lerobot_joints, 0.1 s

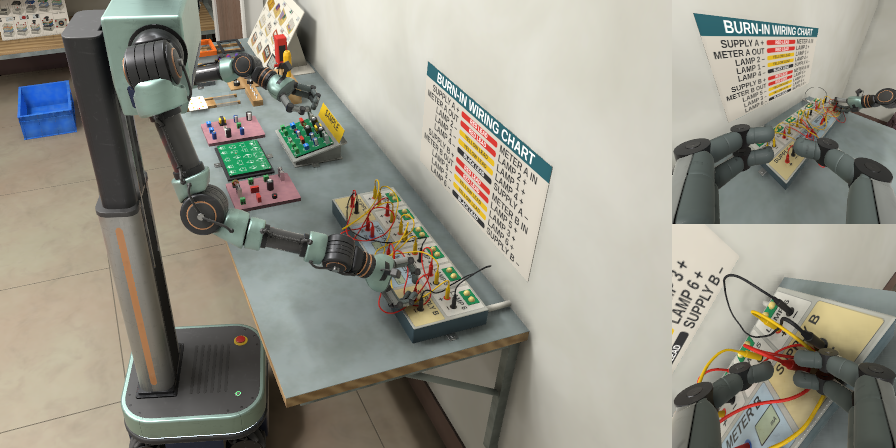R joints 10 17 65 43 -24 106, 639 -365 82, 81 7 -58, -36 -71 -60, 18, tips 0 -19 130, 12 18 130, -12 16 130. L joints -33 19 139 47 -39 58, 420 145 324, 78 -54 -33, -57 -82 0, 18, tips 0 18 129, 12 -17 130, -12 -17 130. Torso joints 870. Base. Camera 349 -1610 1197, 6 81 -59, 100 -8 0
{"right_j1.pos": 9.9, "right_j2.pos": 17.3, "right_j3.pos": 64.9, "right_j4.pos": 43.2, "right_j5.pos": -23.7, "right_j6.pos": 106.3, "right_grip.pos": 15, "right_thumb_x.pos": 0.0, "right_thumb_y.pos": -18.6, "right_thumb_z.pos": 129.8, "right_index_x.pos": 11.5, "right_index_y.pos": 17.7, "right_index_z.pos": 130.4, "right_middle_x.pos": -11.5, "right_middle_y.pos": 16.0, "right_middle_z.pos": 130.3, "left_j1.pos": -32.7, "left_j2.pos": 19.3, "left_j3.pos": 139.4, "left_j4.pos": 47.3, "left_j5.pos": -38.7, "left_j6.pos": 58.3, "left_grip.pos": 14, "left_thumb_x.pos": 0.0, "left_thumb_y.pos": 18.1, "left_thumb_z.pos": 129.4, "left_index_x.pos": 11.5, "left_index_y.pos": -17.1, "left_index_z.pos": 130.4, "left_middle_x.pos": -11.5, "left_middle_y.pos": -17.1, "left_middle_z.pos": 130.4, "t1.pos": 870.2, "forward.pos": 0.0, "left.pos": 0.0, "turn_left.pos": 0.0}

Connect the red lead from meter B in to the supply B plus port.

{"right_j1.pos": 9.6, "right_j2.pos": 17.4, "right_j3.pos": 65.4, "right_j4.pos": 43.0, "right_j5.pos": -23.8, "right_j6.pos": 106.6, "right_grip.pos": 15, "right_thumb_x.pos": 0.0, "right_thumb_y.pos": -18.4, "right_thumb_z.pos": 129.9, "right_index_x.pos": 11.5, "right_index_y.pos": 17.4, "right_index_z.pos": 130.4, "right_middle_x.pos": -11.5, "right_middle_y.pos": 18.0, "right_middle_z.pos": 130.3, "left_j1.pos": -32.7, "left_j2.pos": 19.2, "left_j3.pos": 139.4, "left_j4.pos": 47.3, "left_j5.pos": -38.7, "left_j6.pos": 58.3, "left_grip.pos": 14, "left_thumb_x.pos": 0.0, "left_thumb_y.pos": 18.2, "left_thumb_z.pos": 129.4, "left_index_x.pos": 11.5, "left_index_y.pos": -17.0, "left_index_z.pos": 130.5, "left_middle_x.pos": -11.5, "left_middle_y.pos": -17.2, "left_middle_z.pos": 130.4, "t1.pos": 870.2, "forward.pos": -0.1, "left.pos": -0.1, "turn_left.pos": 0.0}
